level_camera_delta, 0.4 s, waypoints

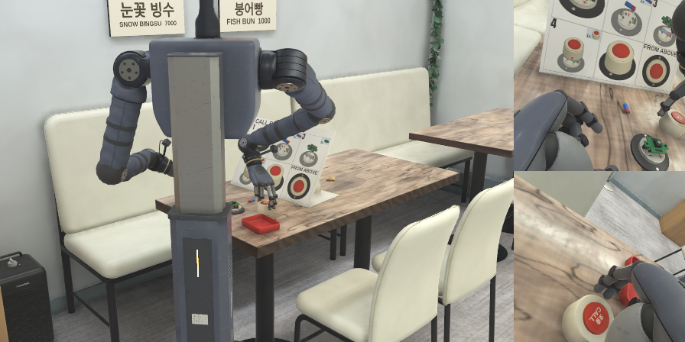R 28 675 1882, 0 100 0, 48 0 -87, 69, tips 15 5 125, 24 88 126, 7 89 126, -10 40 66, -22 40 59. L -207 635 1965, 67 58 -46, -57 0 -82, 27, tips 15 -18 124, 15 -76 126, 6 -44 74, -10 -40 66, -21 -39 60. Base. Camera 713, 0 28 96, 100 1 0

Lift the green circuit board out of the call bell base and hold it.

R500462499500521500499t500500500i500500500m500500500r500500499l501499501 L596509449510519507501t500500500i500500500m500500500r500501500l500501499 B500500500
